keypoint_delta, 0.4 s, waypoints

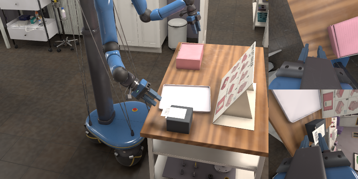R 43 882 1197, 77 60 -23, 58 -80 -18, 34. L 377 859 1962, 26 96 -8, -70 13 -70, 33. Base. Camera 990, -4 56 83, 100 8 0

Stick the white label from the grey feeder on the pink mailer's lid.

R479530468525473490511463494 L502501500498499500498500500 B500500500
